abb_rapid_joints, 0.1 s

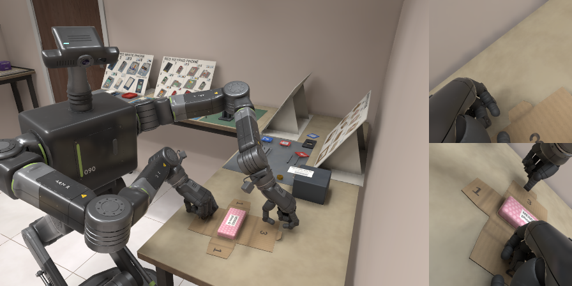R joints 85 -8 -97 109 38 -93 96, 337 179 -3, 4 2 -100, 93 36 5, 12, tips 17 28 106, 17 66 108, 6 43 74, -10 40 66, -22 39 60. L joints 112 49 -120 103 59 -59 81, 566 268 12, -3 -1 -100, -96 -26 4, 12, tips 17 -28 106, 17 -66 107, 6 -44 74, -10 -40 66, -21 -39 59. Torso joints 211. Base. Camera 859 -424 633, -56 71 -43, 79 62 0
T_ROB_R: MoveAbsJ [85.2,-8.4,-96.6,108.5,37.7,-93.5,95.9], vmax, fine, tool0;
T_ROB_R: g_MoveTo 11.8;
T_ROB_R: Set_thumb [17.3,27.8,106.0];
T_ROB_R: Set_index [17.3,66.1,107.6];
T_ROB_R: Set_middle [5.9,43.3,74.1];
T_ROB_R: Set_ring [-9.8,40.2,65.6];
T_ROB_R: Set_little [-21.5,39.4,59.6];
T_ROB_L: MoveAbsJ [112.1,49.2,-120.1,102.5,58.8,-59.2,81.5], vmax, fine, tool0;
T_ROB_L: g_MoveTo 12.0;
T_ROB_L: Set_thumb [17.5,-28.1,106.4];
T_ROB_L: Set_index [17.4,-66.4,107.4];
T_ROB_L: Set_middle [6.1,-43.7,74.4];
T_ROB_L: Set_ring [-9.7,-40.0,66.2];
T_ROB_L: Set_little [-21.3,-38.9,59.3];
Set_torso [210.7];
Set_base [0.0,0.0,0.0];

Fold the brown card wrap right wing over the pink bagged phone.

T_ROB_R: MoveAbsJ [85.0,-8.4,-96.9,108.1,37.9,-93.2,95.7], vmax, fine, tool0;
T_ROB_R: g_MoveTo 14.9;
T_ROB_R: Set_thumb [17.2,27.8,106.0];
T_ROB_R: Set_index [15.5,72.1,111.2];
T_ROB_R: Set_middle [5.8,43.6,73.9];
T_ROB_R: Set_ring [-9.9,40.2,65.7];
T_ROB_R: Set_little [-21.3,39.5,59.2];
T_ROB_L: MoveAbsJ [112.1,49.1,-120.1,102.5,58.7,-59.3,81.6], vmax, fine, tool0;
T_ROB_L: g_MoveTo 12.2;
T_ROB_L: Set_thumb [17.4,-28.4,106.6];
T_ROB_L: Set_index [17.3,-66.2,107.3];
T_ROB_L: Set_middle [6.1,-43.0,74.1];
T_ROB_L: Set_ring [-9.8,-39.9,66.1];
T_ROB_L: Set_little [-21.1,-39.0,59.4];
Set_base [0.0,0.1,0.0];
